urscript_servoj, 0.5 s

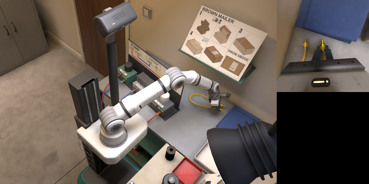R joints -68 61 68 152 -34 68, 396 679 68, 37 21 -91, 37 -93 -7, 16. Torso joints 564. Base. Camera 647 -473 1374, -43 50 -75, 74 67 2
servoj([-1.1882, 1.0686, 1.1809, 2.6575, -0.5925, 1.1830])
rq_move(217)
set_torso([0.564])
set_base([0.000, 0.000, 0.0000])

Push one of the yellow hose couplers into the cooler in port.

servoj([-1.0565, 0.8336, 1.6334, 2.5961, -0.3164, 0.9361])
rq_move(255)
set_base([0.000, 0.000, -0.0002])
